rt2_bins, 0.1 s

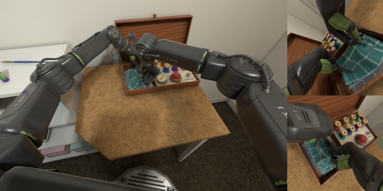R 557 93 65, -15 42 -90, 72 -58 -39, 0, tips 16 44 122, 22 56 125, 4 54 124, -12 50 122, -27 51 110. L 664 128 63, 25 -1 -97, -18 98 -6, 0, tips 13 -41 124, 21 -51 126, 2 -50 126, -13 -47 121, -28 -49 109. Base. Head 9 52. Camera 99 13 513, 61 9 -79, 15 -99 0

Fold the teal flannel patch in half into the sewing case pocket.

0 128 127 127 128 128 127 255 128 128 128 128 128 128 128 128 128 128 128 128 128 128 128 128 127 127 128 128 128 254 128 128 128 128 128 128 128 128 128 128 128 128 128 128 128 128 128 128 128 128
